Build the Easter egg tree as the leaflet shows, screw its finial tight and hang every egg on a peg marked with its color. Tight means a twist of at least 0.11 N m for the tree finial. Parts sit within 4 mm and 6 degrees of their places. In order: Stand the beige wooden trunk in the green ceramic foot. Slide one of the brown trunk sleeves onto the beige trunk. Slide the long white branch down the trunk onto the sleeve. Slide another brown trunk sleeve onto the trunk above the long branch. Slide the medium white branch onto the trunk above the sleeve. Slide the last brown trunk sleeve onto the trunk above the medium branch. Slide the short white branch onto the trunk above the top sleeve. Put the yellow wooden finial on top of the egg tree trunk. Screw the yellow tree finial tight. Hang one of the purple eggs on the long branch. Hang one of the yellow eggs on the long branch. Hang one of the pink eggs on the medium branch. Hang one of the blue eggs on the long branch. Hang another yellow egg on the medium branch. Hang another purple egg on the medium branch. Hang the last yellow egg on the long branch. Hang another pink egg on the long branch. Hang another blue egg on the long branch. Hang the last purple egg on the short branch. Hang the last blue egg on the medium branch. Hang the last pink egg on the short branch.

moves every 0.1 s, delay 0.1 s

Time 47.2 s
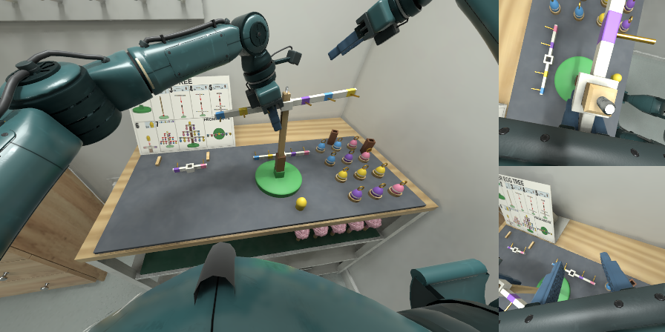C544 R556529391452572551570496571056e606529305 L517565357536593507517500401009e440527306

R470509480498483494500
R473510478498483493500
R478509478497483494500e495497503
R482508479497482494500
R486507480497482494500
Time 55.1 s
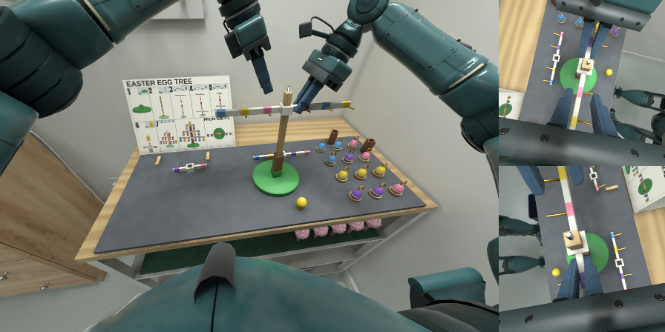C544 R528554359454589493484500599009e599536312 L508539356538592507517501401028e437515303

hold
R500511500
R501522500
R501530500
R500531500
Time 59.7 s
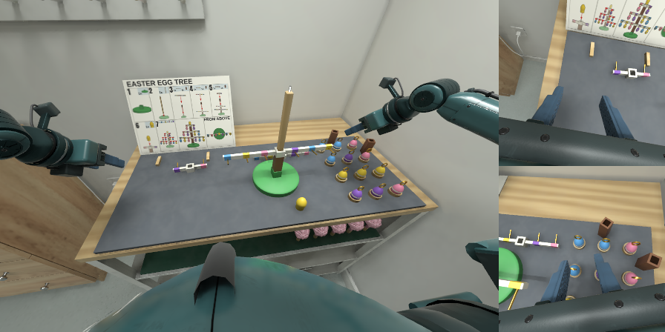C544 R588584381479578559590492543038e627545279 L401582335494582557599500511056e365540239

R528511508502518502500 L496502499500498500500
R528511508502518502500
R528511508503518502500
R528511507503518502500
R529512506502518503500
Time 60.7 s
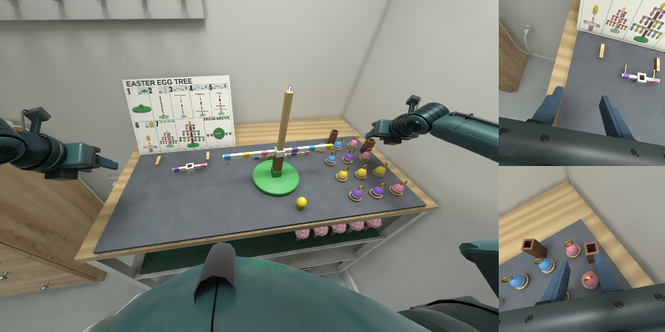C544 R618595389515572568598499479038e626547279 L398583334491582557599500516056e365540238

hold
hold
hold
R505509506500499500500
R509519513500498500500
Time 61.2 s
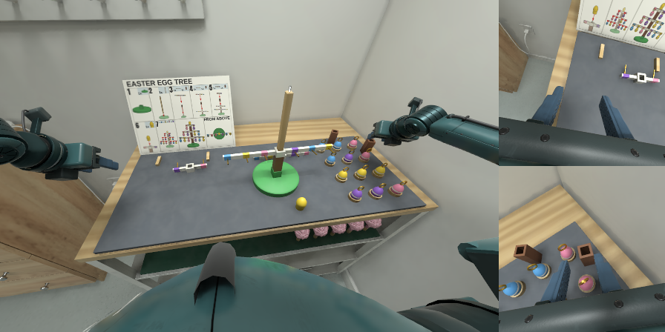C544 R620597390518571568597500475038e626547280 L398583334491582557599500516056e365540238

R508524517500497500500
R506523516
R505520514501499499500
R503517512
R501510507
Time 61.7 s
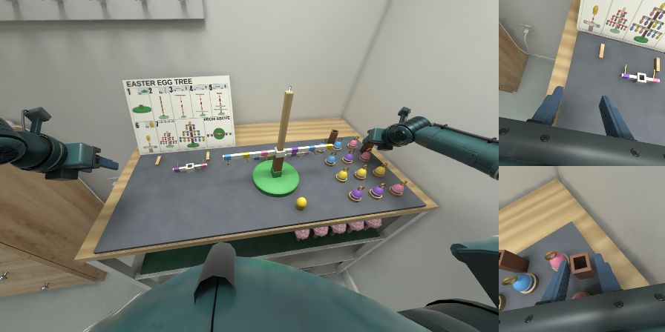C544 R624608398516571569598499478038e622552287 L398583334491582557599500516056e365540238

hold
hold
R500500499500500500462
R501500500
hold
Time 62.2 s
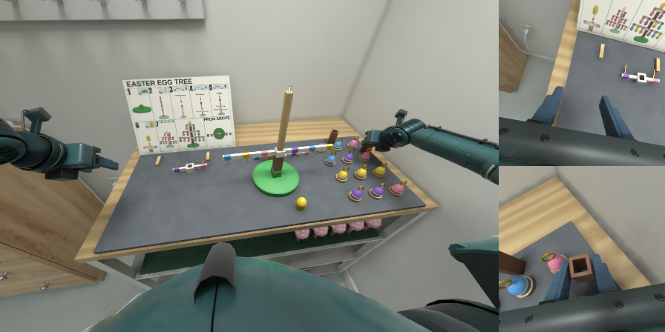C544 R624610399516571569598499478028e621553289 L398583334491582557599500516056e365540238

hold
R499497500
R499485499
R499471498500498500500
R494461494500493500500
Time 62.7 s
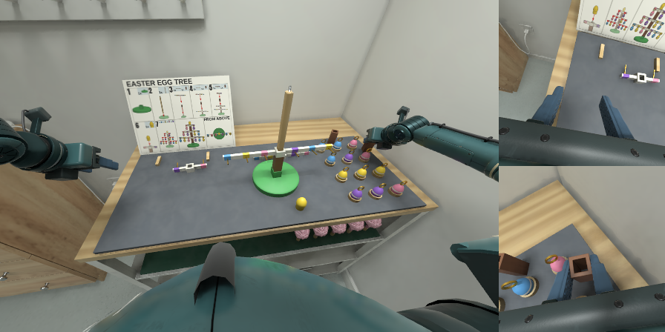C544 R624606399516570569598499479027e621553288 L398583334491582557599500516056e365540237

R490458489500489500500
R486459484500485500500
R483461482500482500500
R482463481500481500500
R481462481499480501500
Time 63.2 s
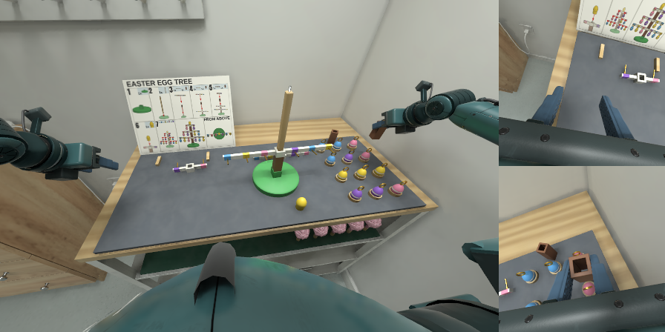C544 R617584391498570571600499504027e626546279 L398583334491582557599500516056e365540238

R479463481499481501500
R476464481500481500500
R471466481500480500500
R468468482500480500500
R464469483500481500500
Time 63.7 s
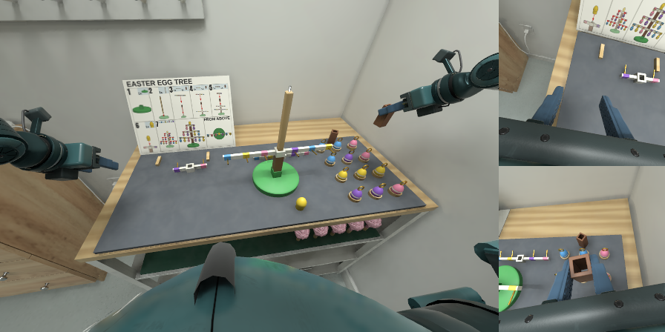C544 R604564381472571565592500539027e629542273 L398583334491582557599500516056e365540238

R460471483500481500500
R455472483500480500500
R452474483500480500500e495495513
R451476485500482500500e493495516
R449478485500482500500e491496519
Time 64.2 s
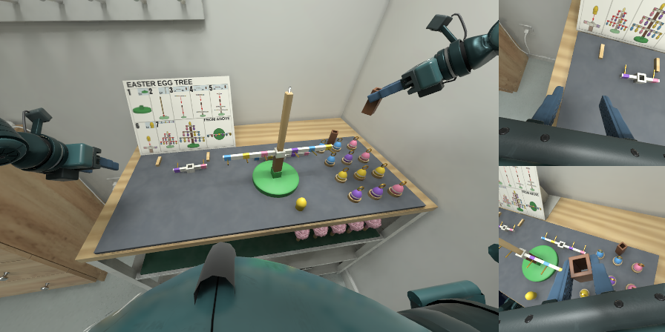C544 R581549371451571551572499570027e627542277 L398584334491582557599500516056e365540238

R449480486499482500500e489495522
R448479487500482500500e487493525
R449479487500482500500e484495528
R449480487500481500500e481495530
R453480489500481500500e479492529
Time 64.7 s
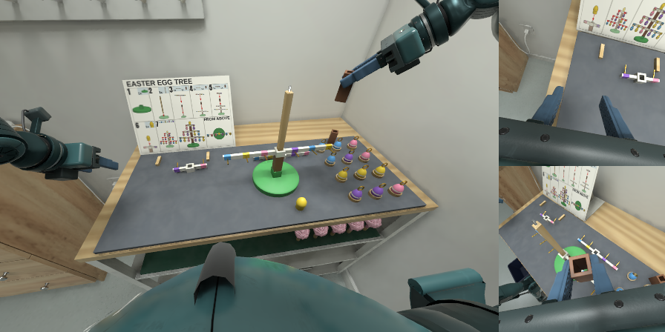C544 R553537363437571532544499590027e621538290 L398583334491582557599500516056e365540238

R457480491500481501500
R462481493500481501500
R466481494500481500500
R472482496500481500500
R476484498500481500500
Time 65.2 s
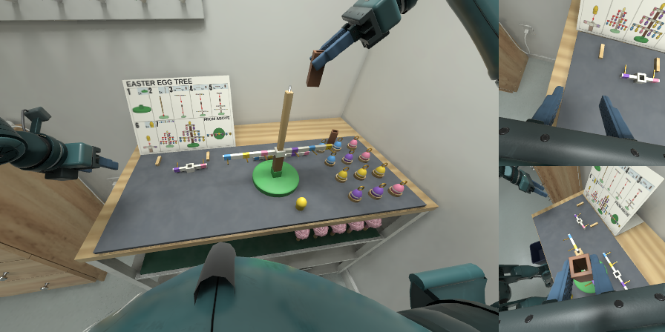C544 R531526359430571507509500600027e607533305 L398583334491582557599500516056e365540238

R480486499500483500500
R483490499500486500500
R485499499500491500500
R487508499500495500500
R492508500
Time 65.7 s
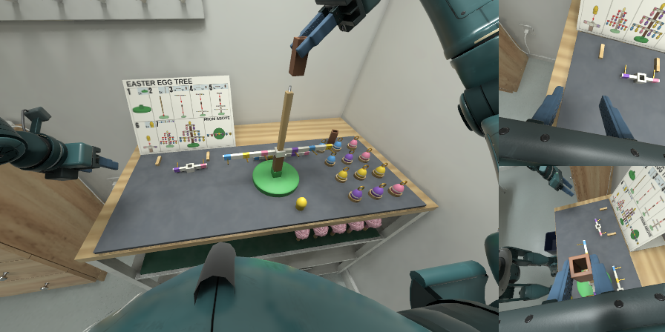C544 R521522358430571488483500599027e593528315 L398583334491582557599500516056e365540238

R498503500
hold
hold
R500500500
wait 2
R500501500
R500504500
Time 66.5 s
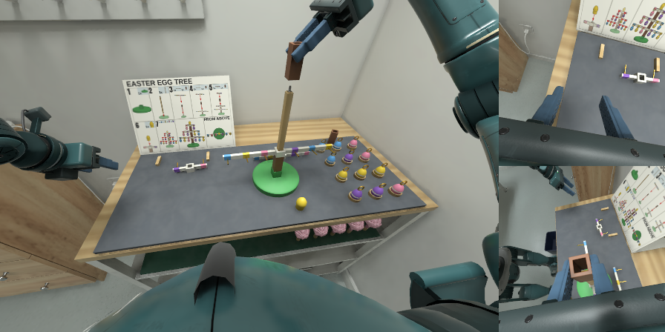C544 R520524358430571488483500598027e592529315 L398583334491582557599500516056e365540238

R500506500500499500500
R500506500
R499505499500499499500
R499505499
R499506500e503500498
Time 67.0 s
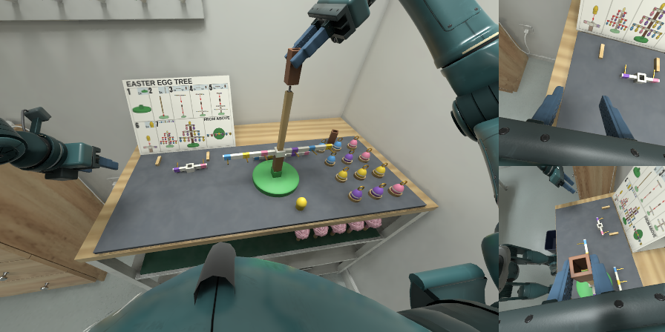C544 R520527358431571487481500598027e593531315 L398583334491582557599500516056e365540238

R500506500
R500505500
R500506500
R500506500
R501506500
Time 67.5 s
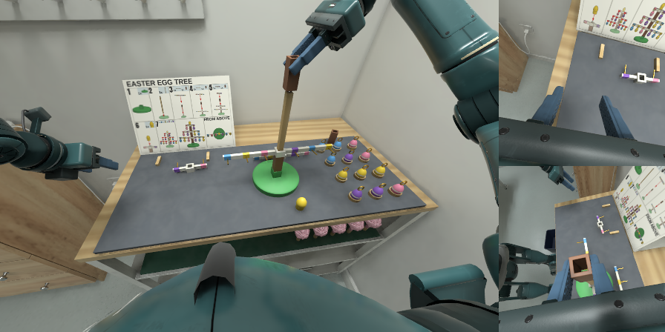C544 R520530358431571487481500598027e594532315 L398583334491582557599500516056e365540238

R501505500
R500505500
R499505500
R500505500
hold
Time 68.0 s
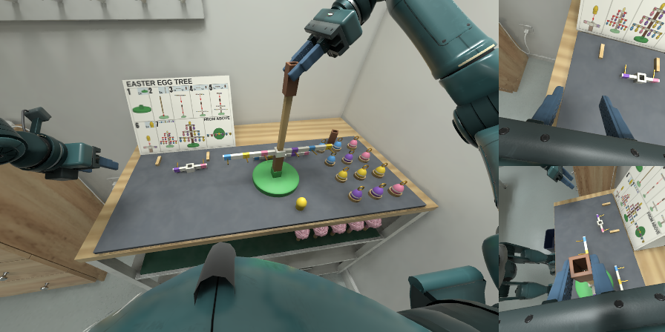C544 R520533358431571487481500598027e595534314 L398583334491582557599500516056e365540238

hold
hold
R499510500
R499522501
R501533501
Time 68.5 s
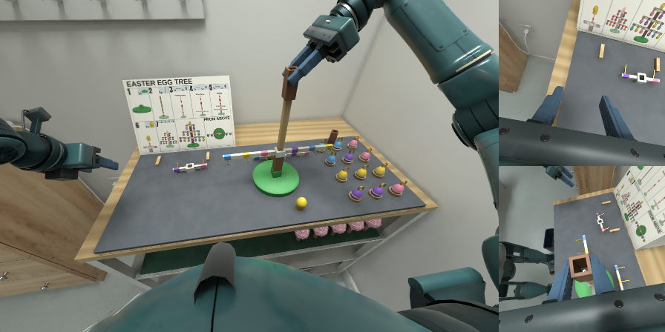C544 R519537358431571487481500598027e596535314 L398583334491582557599500516056e365540238

R501540500
R500543500e511517493
R500543500
R500543500
R500542501
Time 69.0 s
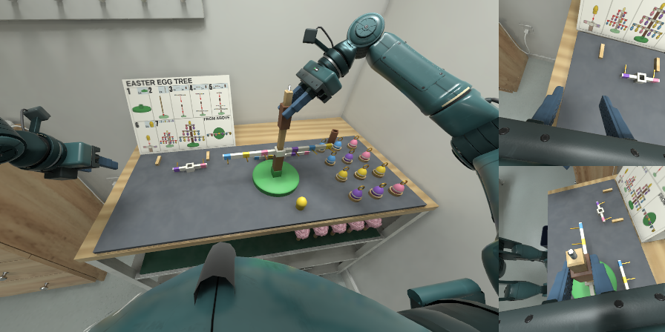C544 R520558358431571487481500598027e601544311 L398583334491582557599500516056e365539238

R500536501
R500527500
R500519500
R500511500
R500505500
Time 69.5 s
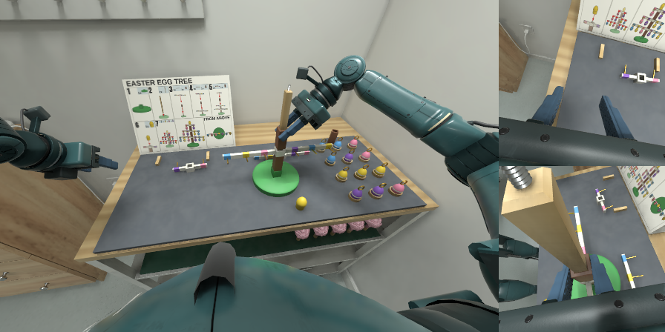C544 R520574358431571487481500598027e603552309 L398583334491582557599500516056e365539238

R500501500499500500518
hold
hold
R500500500
hold
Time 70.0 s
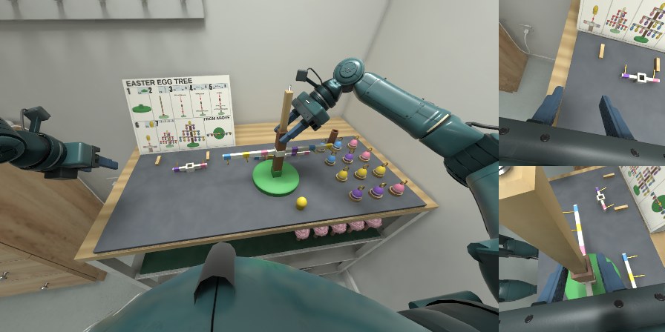C544 R520574358431571486481501598045e603553309 L398583334491582557599500516056e365539238

hold
R513498502
R526495505e509495493
R533495509501500499500e509493493
R532496514501500498500e504492498
R523501520501500496500
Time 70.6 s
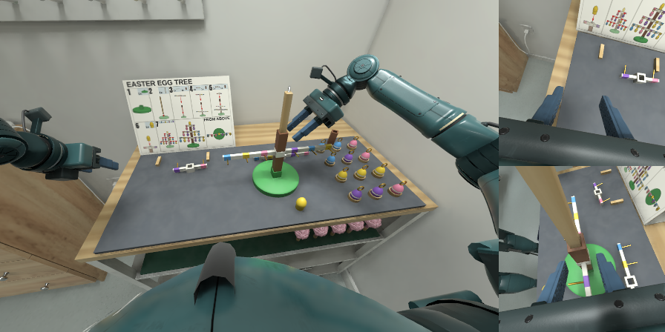C544 R530573361432572487481500598045e606552306 L398583334491582557599500516056e365540238

R515505526501501494500
R510510529501501491500
R510515528502501489490
R509520522502501489500
R508525517502501491500
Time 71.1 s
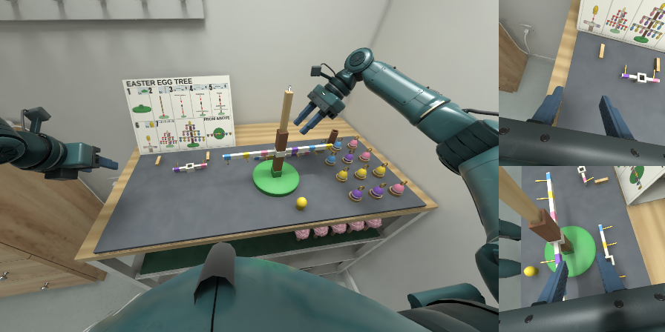C544 R538578375443581489482501598040e599548312 L398583334491582557599500516056e365539238

R508533519502501492500
R508542522502501492500
R507547523502501493500
R506545522502501494500
R505538518501500496500
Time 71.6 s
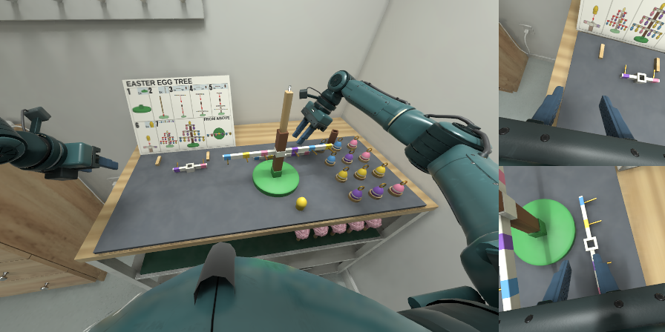C544 R543599385455589492484500599035e589552317 L398583334491582557599500516056e365539238

R503528514501500497500
R502514507
R501505502
hold
hold
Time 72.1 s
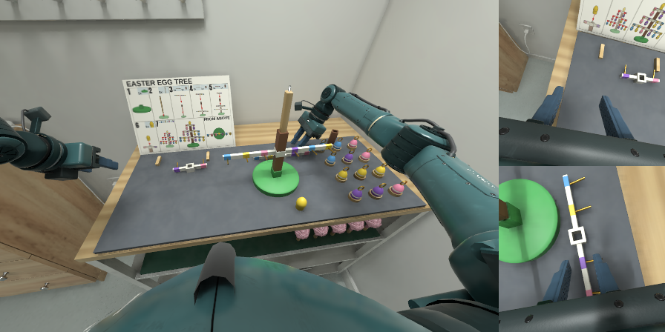C544 R544609390458591493484500599035e581555320 L398583334491582557599500516056e365540238

R494511499e499502500
R488522498500501499500
R486525497
R489520498
R494512499
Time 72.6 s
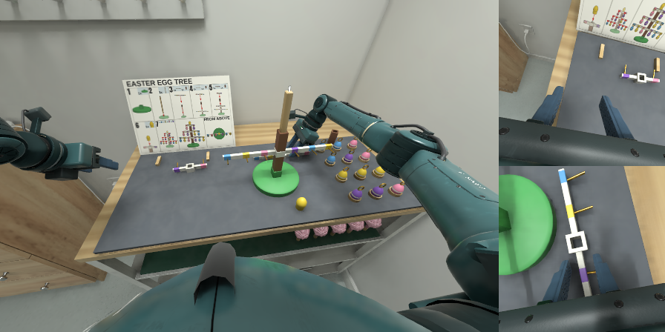C544 R539617389459591493484500599035e579558320 L398583334491582557599500516056e365540238

R498504500
hold
R500500500500500500466
hold
hold
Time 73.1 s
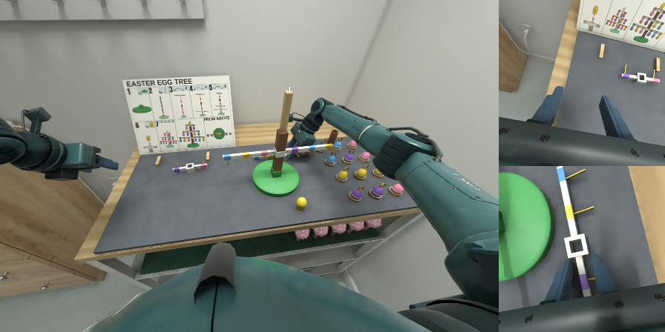C544 R538619389459591494484500599026e578560320 L398583334491582557599500516056e365540238

hold
hold
hold
R500497500
R500485500
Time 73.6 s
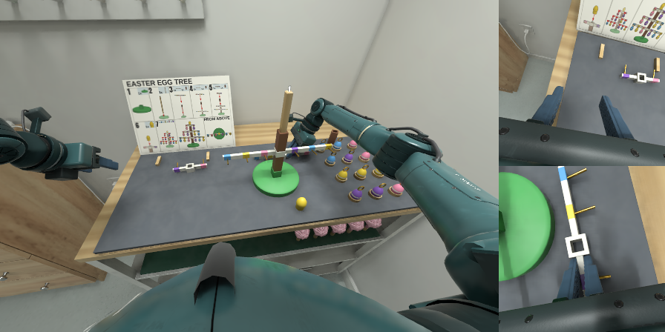C544 R538619389459591493484500599009e578560320 L398583334491582557599500516056e365540238

R500471499500502500500
R498464497500506500500
R495463495500510501500
R493465494500514501500e522486493
R493467493499517500500e521486491
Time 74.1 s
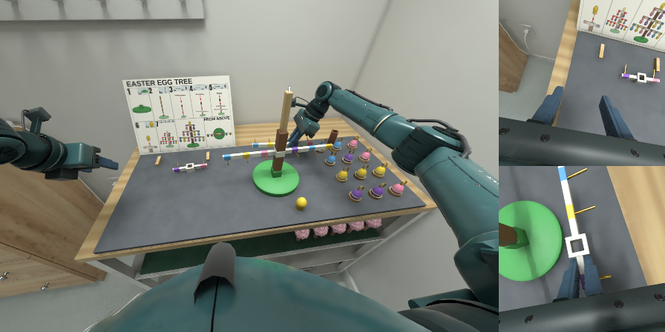C544 R537603388458591499496499600009e585555319 L398583334491582557599500516056e365540238

R493469492499518500500e518487492
R492468493500519501500
R493468493500519501500
R494468494499519500500
R496468495499519500500
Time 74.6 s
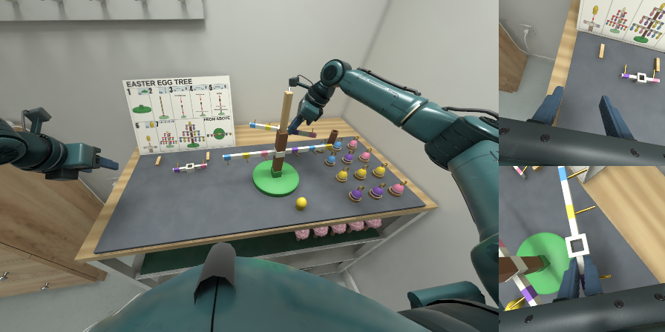C544 R533586384460591513531499595009e595548315 L398583334491582557599500516056e365540238

R497467497500519500500
R499467497500519500500
R499467497500519500500
R500468499500519500500e500482499
R502467500500519500500e498480500
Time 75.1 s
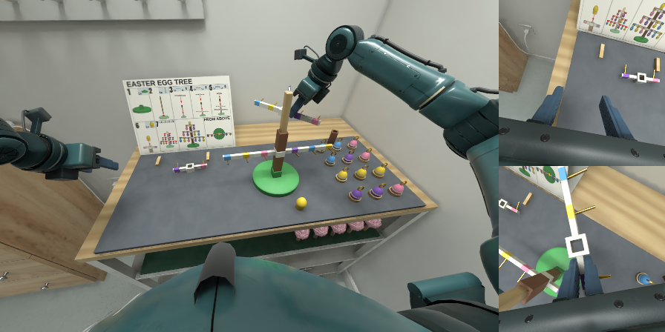C544 R532567382468591527563499578009e597540314 L398583334491582557599500516056e365540238

R502467500499518500500
R503467500500518501500
R504468501500519500500
R504468501500519500500
R503470501500519500500
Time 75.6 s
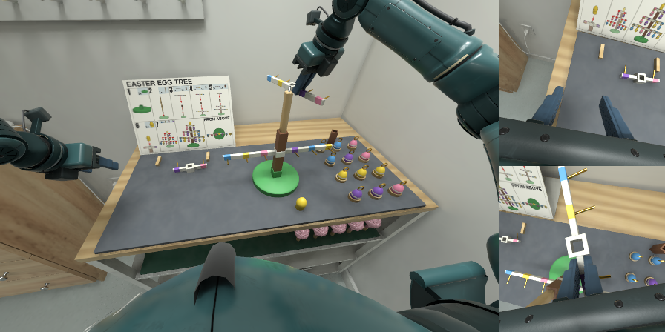C544 R534549383479591536586500551009e594530314 L398583334491582557599500516056e365540238

R502474499500519500500
R500477498500519500500
R499480497500519500500
R498482496500519500500e489483500
R497484495500519500500
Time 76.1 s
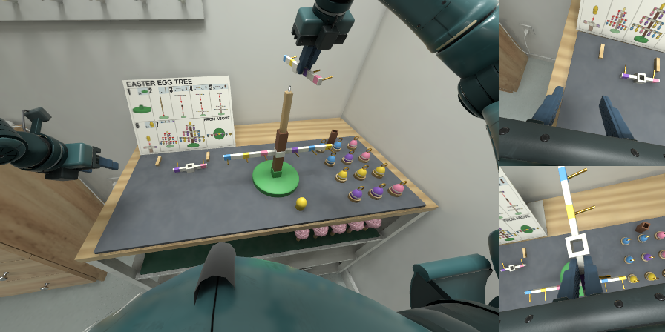C544 R534536382493591541599500517009e588522315 L398583334491582557599500516056e365540238

R496487494500519500500
R495490493500519500500
R494491493500519500500e486487501
R493492492500519500500e487481497
R492494491500518500500e487478495
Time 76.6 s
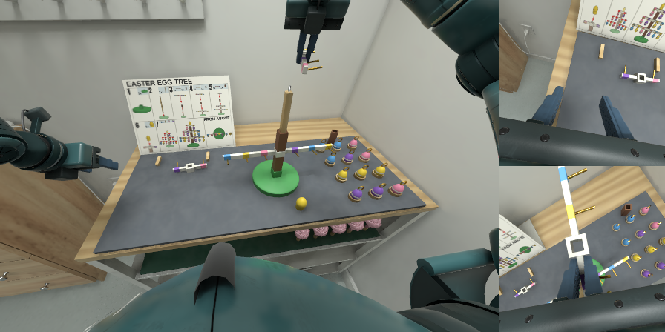C544 R531530378508591541598500481009e581514316 L398583334491582557599500516056e365540238

R492495490500518500500e487477494
R492497490500519500500e486478493
R491498489500519500500e483478493
R490499489500519500500e482480492
R489500488500519500500e480480492
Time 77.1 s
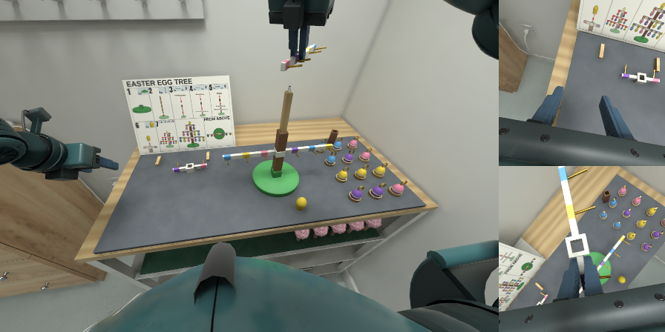C544 R527528373522591536585500447009e574502312 L398583334491582557599500516056e365540238

R489501488500519500500e480484493
R489501488500519500500e479486494
R489501488500519500500e478486493
R488501487500519500500e477486492
R488501487500519500500e478491495
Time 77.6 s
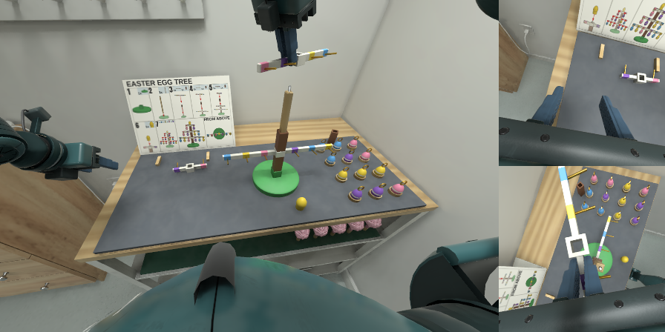C544 R521528366534591525561500420009e562493308 L398583334491582557599500516056e365540238

R488502487500519500500e480497499
R488502488500519500500e480499499
R488502488500518500500e480496496
R490502489500516500500e483496496
R493503491500513500500e489500499
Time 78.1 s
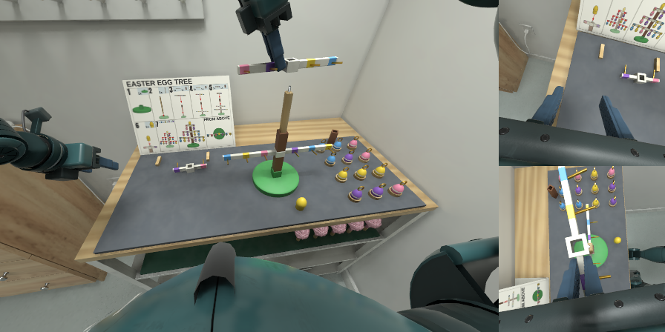C544 R514530359541591512529500404009e551490306 L398583334491582557599500516056e365540238

R499509495500509501500e498502501
R505513498500505500500
R505509499
hold
L499500500
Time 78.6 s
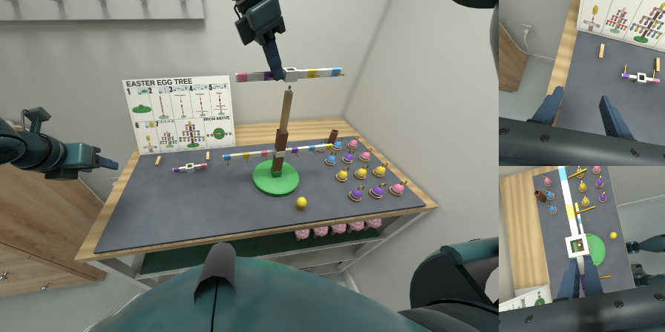C544 R515533357542591507517500402009e550490306 L398583334491582557599500516056e365540238

hold
hold
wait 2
R501501501500501500500
R501503501
R502505501500501500500
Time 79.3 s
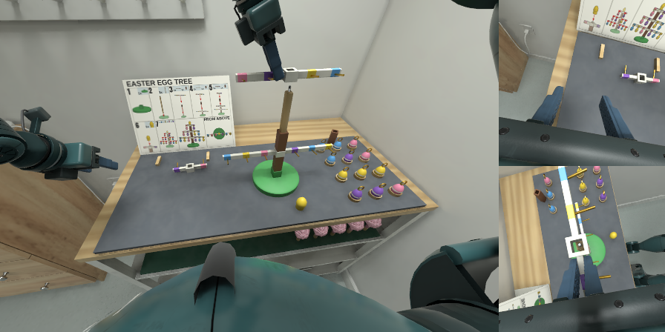C544 R515534357542591507517500401009e550491306 L398583334491582557599500516056e365540238

R502506500500501500500
R502505500500502500500
R501505500
R500505500
R500506500
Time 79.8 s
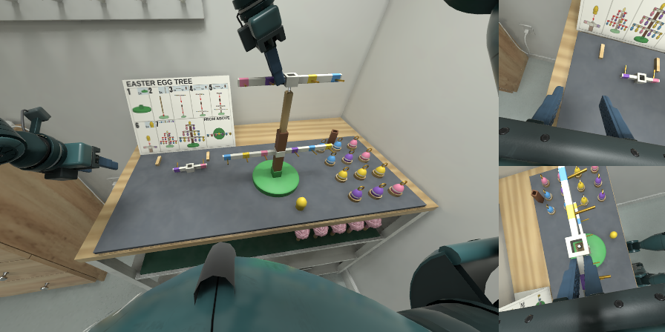C544 R515536357542591506515500401009e551491307 L398583334491582557599500516056e365540237

R500506500
R500505500
R500505500
R500506500
R500506500
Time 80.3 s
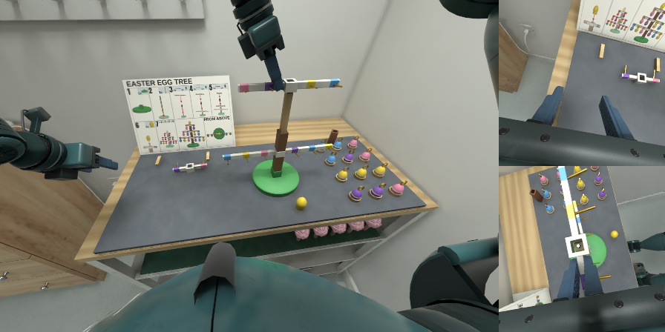C544 R515539357542591506515500401009e552492308 L398583334491582557599500516056e365540238

R500505500
R500503500
hold
hold
R500513500
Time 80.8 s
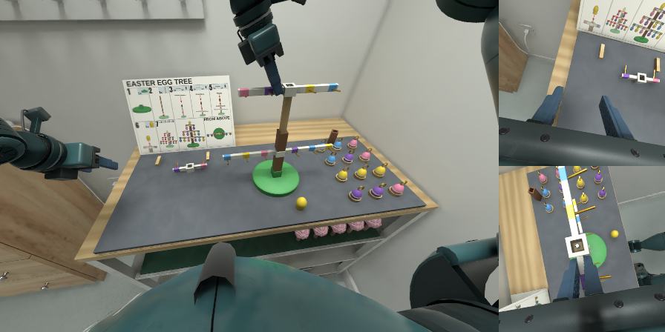C544 R515542357542591506515500401009e552493308 L398583334491582557599500516056e365540238

R500526500500499500500
R501536501500498500500
R500541500500498501500e505510508
R500540500e503509507
R500532500500499500500 L500500500
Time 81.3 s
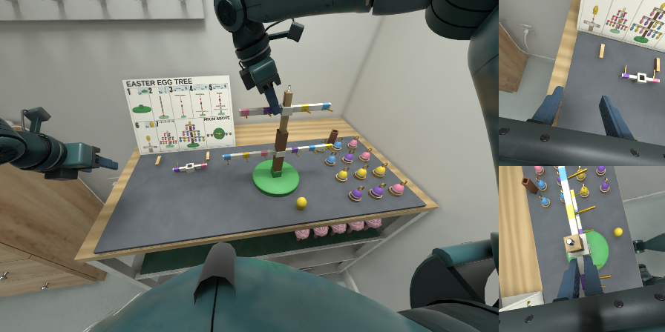C544 R516556357541591507517500401009e555497311 L398583334491582557599500516056e365540237

R500522500
R500512500
R500505500
R500502500500500500519
R500500500
